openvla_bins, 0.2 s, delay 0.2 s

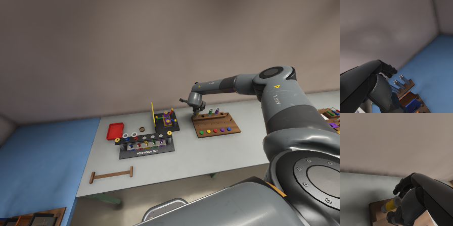R 200 -11 842, 8 68 73, 59 -62 51, 43, tips 17 17 123, 26 77 124, 6 76 124, -13 40 67. L -663 227 287, -1 67 74, 100 -5 5, 96, tips 17 13 122, 29 -106 123, 6 -107 125, -18 -107 121. Base. Head -17 48. Camera 721, 0 -67 -74

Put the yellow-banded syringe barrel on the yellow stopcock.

128 128 128 128 128 128 101 128 131 128 128 125 128 128 125 128 128 128 128 128 128 128 128 128 128 255 128 128 128 128 128 128 128 128 128 128 128 128 128 128 128 128 128
